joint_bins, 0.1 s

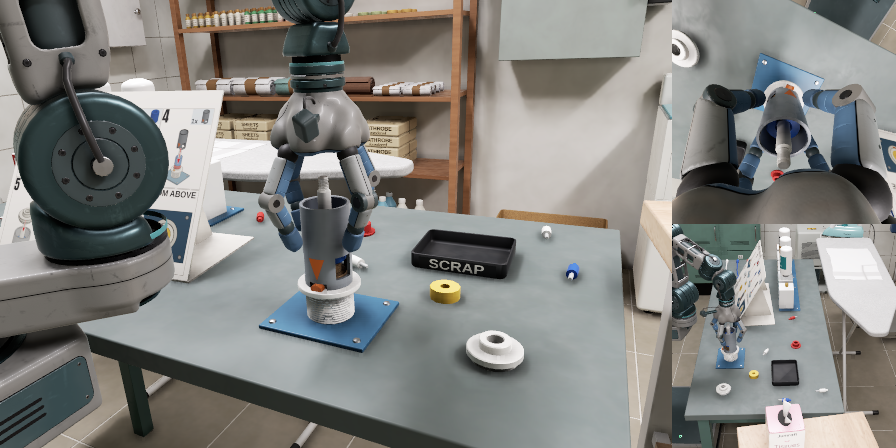R joints 42 -14 -13 136 0 57 -97, 391 -224 121, -1 0 -100, 37 93 0, 72, tips 0 -45 158, 46 0 157, 0 46 157, -46 0 158. Torso joints 574. Base. Camera -99 -521 328, 82 47 -33, 48 -87 -5

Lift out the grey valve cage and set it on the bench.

128 128 128 128 128 128 128 115 128 128 128 128 128 128 128 128 128 128 128 128 128 128 128 128
